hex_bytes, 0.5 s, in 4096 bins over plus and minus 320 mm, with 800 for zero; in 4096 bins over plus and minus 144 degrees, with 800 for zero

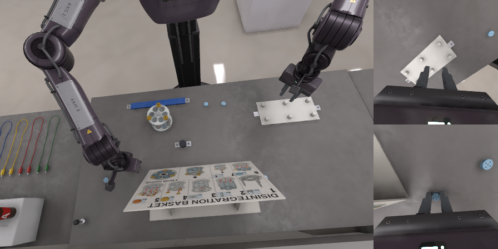R -293 774 138, 0 100 0, -99 0 15, 20. L 328 634 377, 0 100 0, -74 0 67, 30. Base. Camera 790, -8 92 39, 100 9 0

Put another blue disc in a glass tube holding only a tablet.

6B478F6E27FF8007EBD8D800800800800800800BA7800800800
